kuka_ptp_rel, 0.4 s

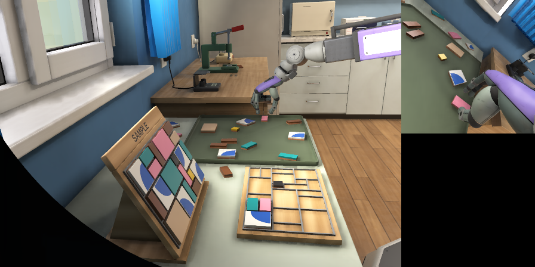R joints 25 79 72 14 -44 -24, 655 -227 824, 0 0 -100, 99 -14 0, 33, tips 15 24 122, 24 72 123, 6 71 123, -9 31 79, -18 32 70. Torso joints 630. Base. Camera 777 1093 1205, 9 -94 -33, -100 -8 -4

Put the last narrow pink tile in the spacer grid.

PTP_REL {A1 -0.17, A2 -2.42, A3 4.1, A4 0.51, A5 2.38, A6 -0.65}
